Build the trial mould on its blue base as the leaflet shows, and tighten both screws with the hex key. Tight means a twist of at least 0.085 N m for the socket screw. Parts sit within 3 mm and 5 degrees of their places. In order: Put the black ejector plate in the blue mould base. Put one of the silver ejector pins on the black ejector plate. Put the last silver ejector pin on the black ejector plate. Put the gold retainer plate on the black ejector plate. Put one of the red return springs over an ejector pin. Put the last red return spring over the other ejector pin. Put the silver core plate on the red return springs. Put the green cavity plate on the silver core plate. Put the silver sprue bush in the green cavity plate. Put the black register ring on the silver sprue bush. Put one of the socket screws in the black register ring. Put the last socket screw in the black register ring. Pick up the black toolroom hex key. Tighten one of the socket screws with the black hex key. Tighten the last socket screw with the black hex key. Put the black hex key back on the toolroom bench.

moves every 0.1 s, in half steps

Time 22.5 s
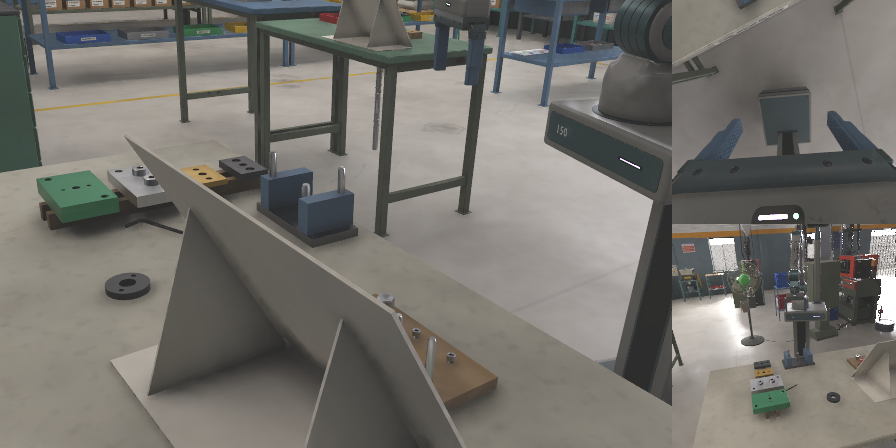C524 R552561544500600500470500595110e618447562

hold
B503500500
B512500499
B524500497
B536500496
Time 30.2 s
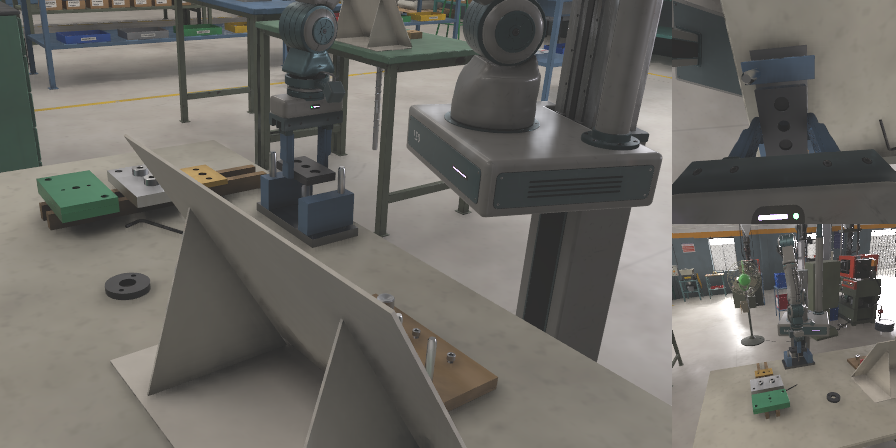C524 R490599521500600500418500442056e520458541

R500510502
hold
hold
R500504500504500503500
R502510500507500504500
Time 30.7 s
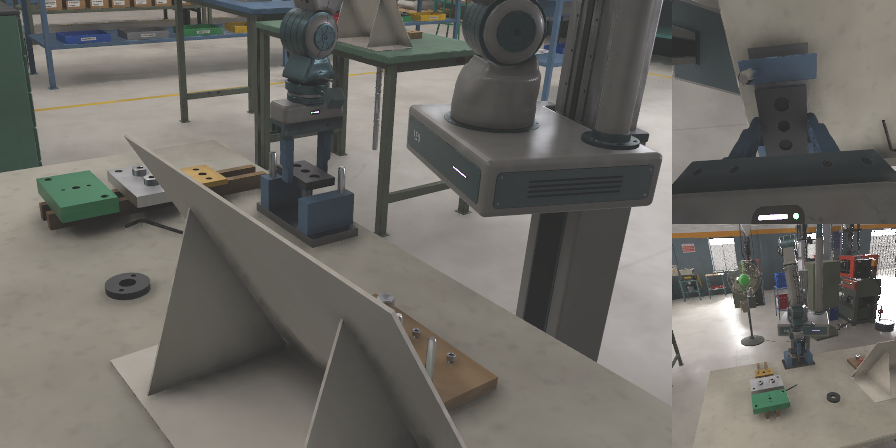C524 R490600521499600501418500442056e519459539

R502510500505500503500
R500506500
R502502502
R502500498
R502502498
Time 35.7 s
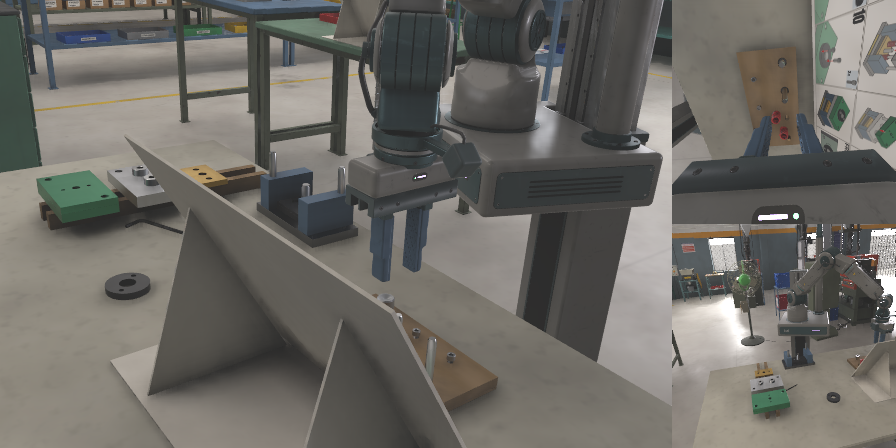C524 R520589415500600501418501442032e531478487

R506552473
R502536488
R500512498
hold
hold
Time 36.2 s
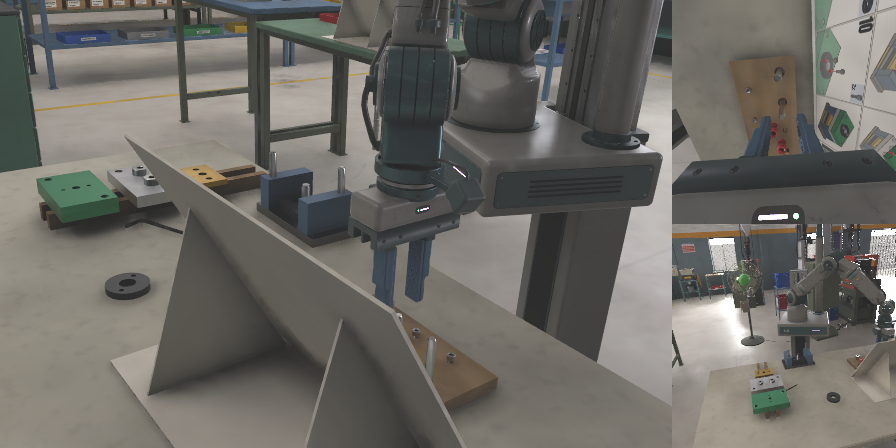C524 R521595413500600500418500442032e530483483

hold
hold
R501514504
R503528507
R501536506
R500536502
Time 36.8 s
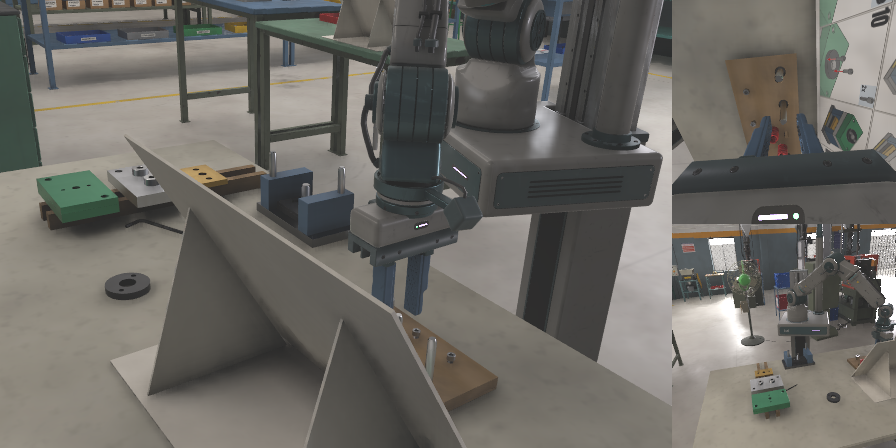C524 R521601414500600500418500442032e530485481

R500536502
R502534500
R502524500
R500510500
R500502500
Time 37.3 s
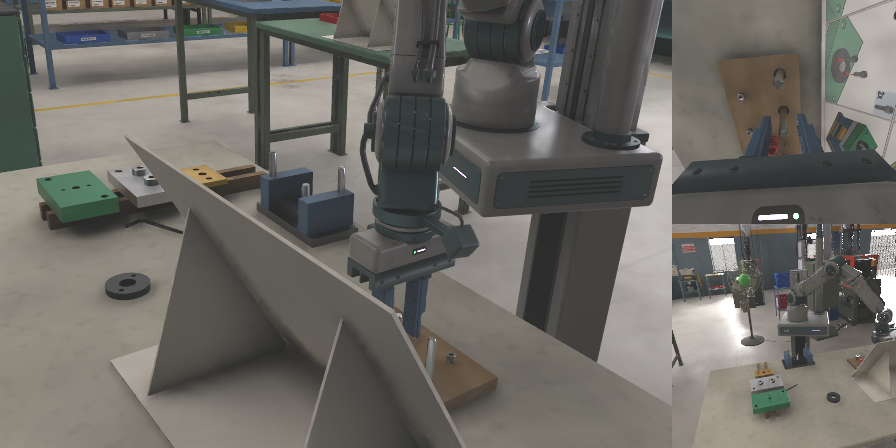C524 R521607414500600500418500442032e529489479

R500500500500500500468
R500500500
hold
hold
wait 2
R500468502
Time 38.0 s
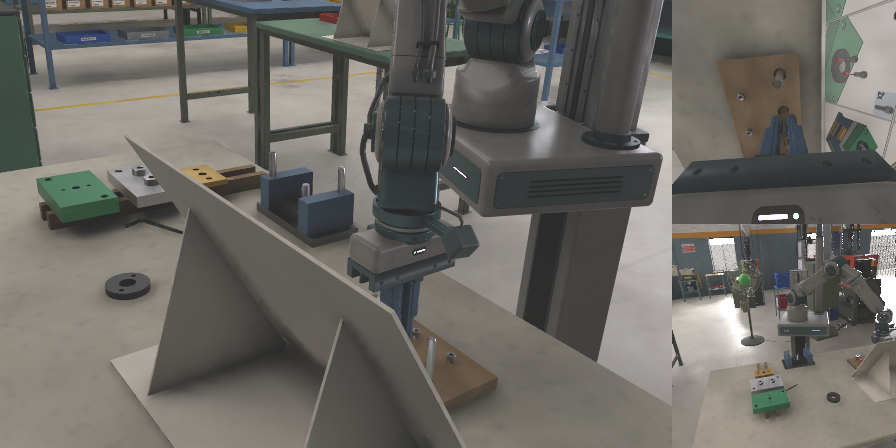C524 R521607414500600500418500442009e529489479

R499434506
R495418525
R487428552
R479444579
R475458599
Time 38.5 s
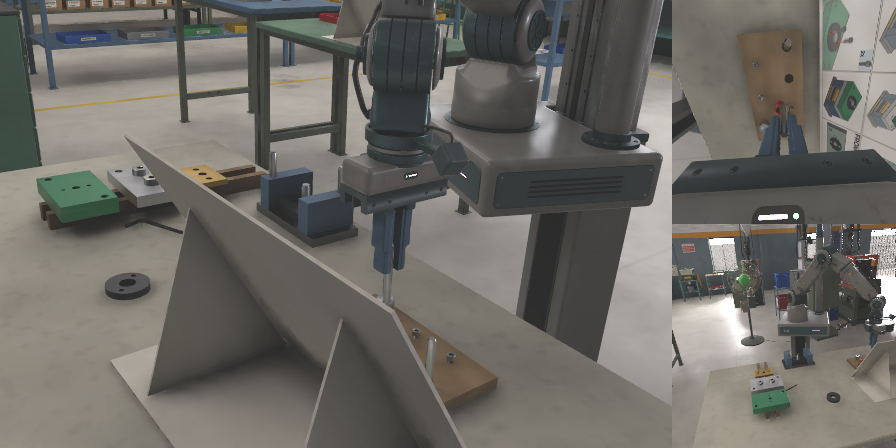C524 R518589426500600500418500442009e530475491

R473472611
R473482613
R473488613
R471492612
R470496614
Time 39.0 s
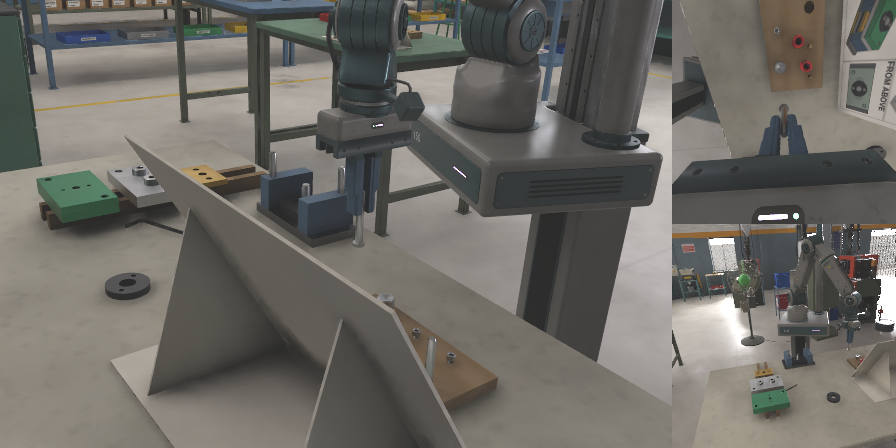C524 R510585456500600500418500442009e529462510

R472498615
R472500615
R472500615
R470500614
R470498614
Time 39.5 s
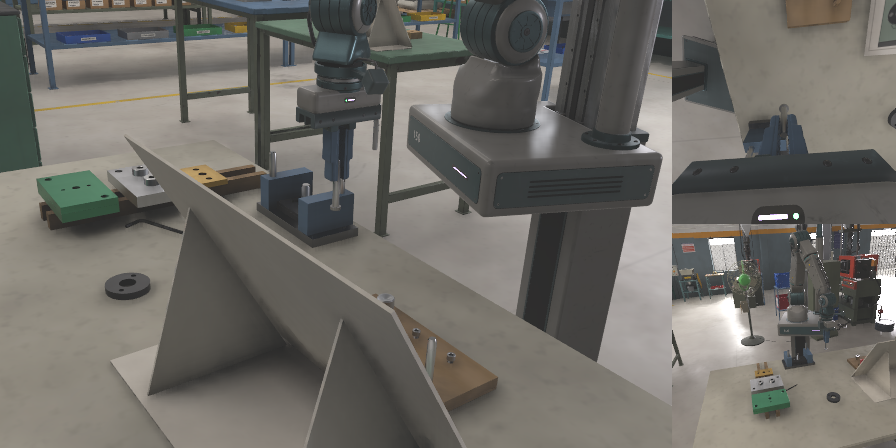C524 R502585486500600500418500442009e530455527

R472500615
R473500613
R474504607
R476510595
R483526564
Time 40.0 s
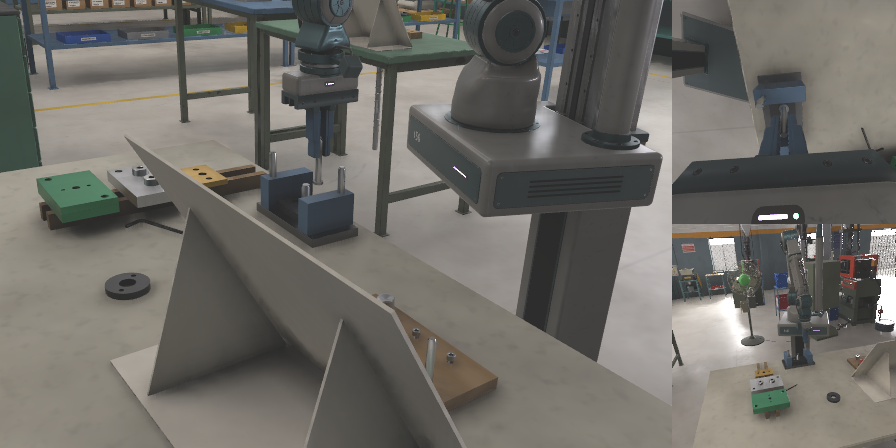C524 R495587513500600500418500442009e531453541

R491542533
R496558509
R500562502
R500540500
R500514500500500502500
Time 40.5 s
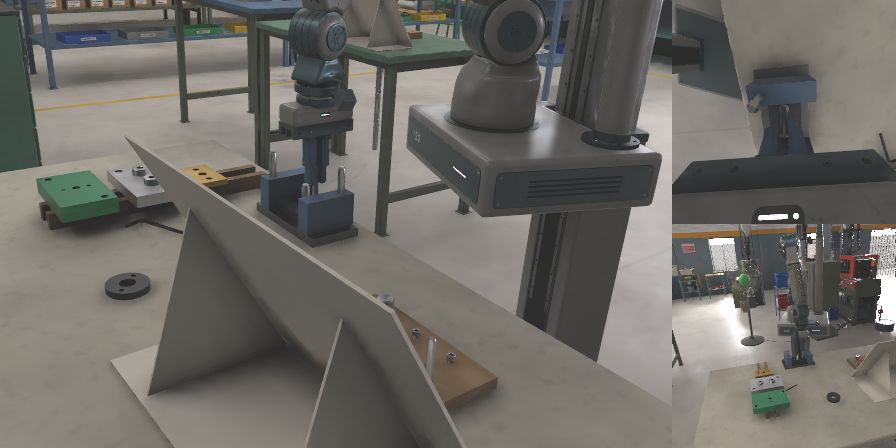C524 R495599515500600500418500442009e520459537

hold
hold
R500504498
R500508498
R500512500
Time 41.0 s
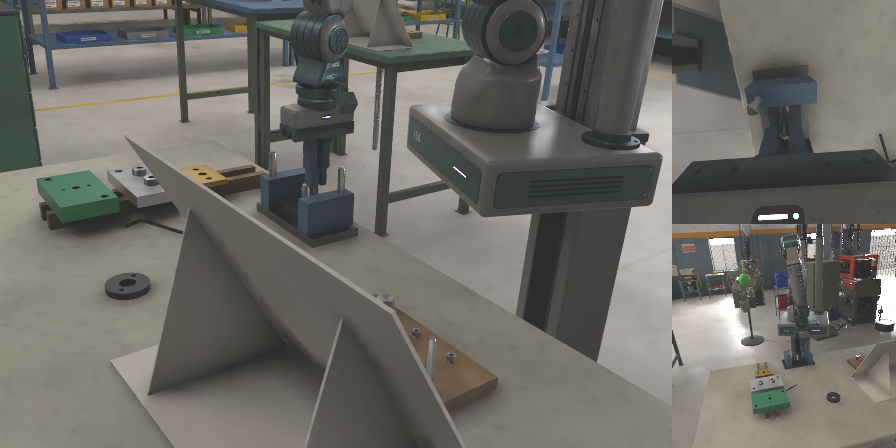C524 R495600515500600500418499442009e520459536

R500514500
R500510500
hold
hold
R500500500500500500515
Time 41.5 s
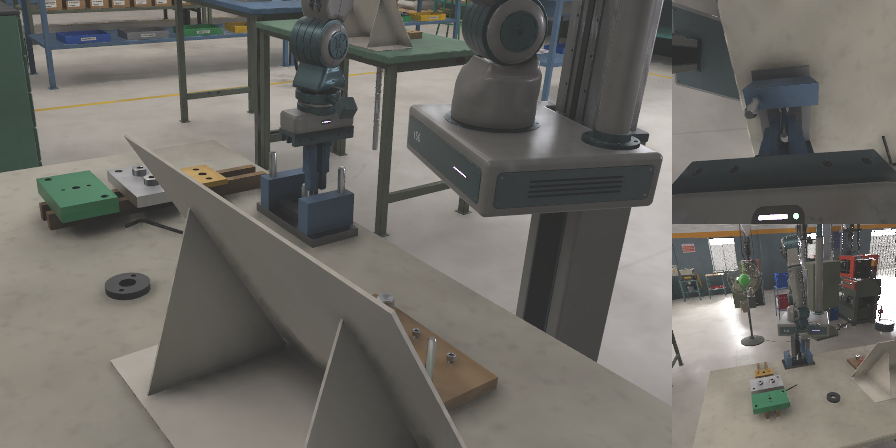C524 R495602515500600500418500442009e518460535

hold
hold
hold
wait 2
R500472500
R500448498e544470523
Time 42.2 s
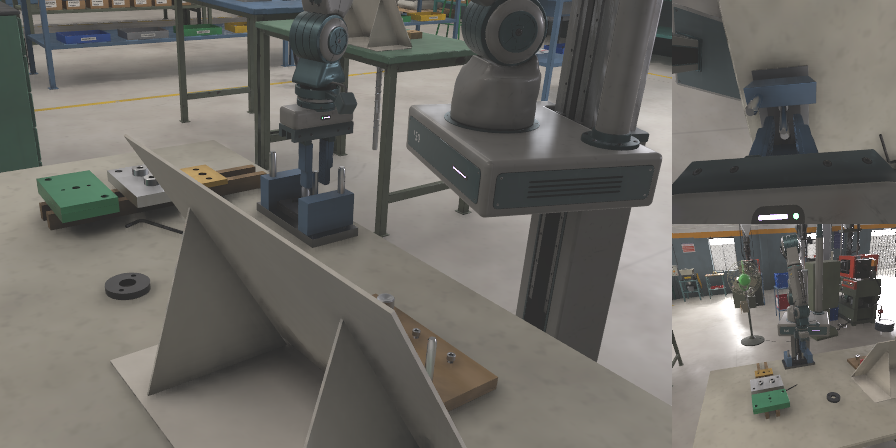C524 R495598515500600500418500442024e520459536

R508448481
R515468456
R520484424
R527492401500500500508
R533498390
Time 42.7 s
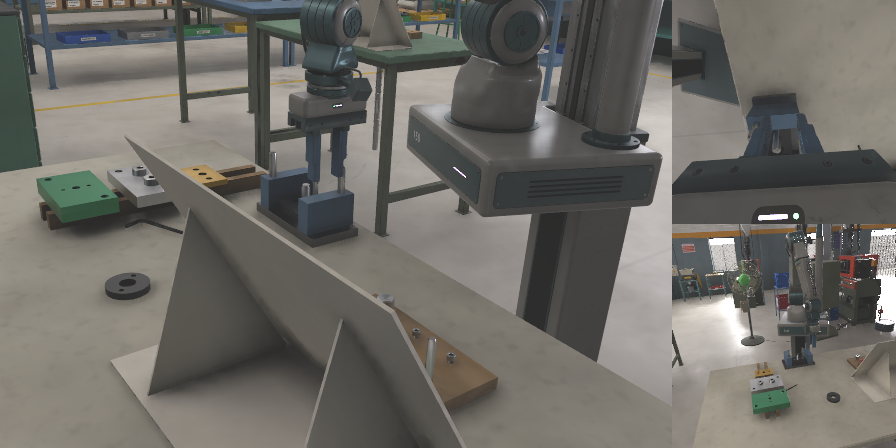C524 R500592498499600500418500442032e527456532

R534500386
R533500388
R533500388
R533500388
R533500388
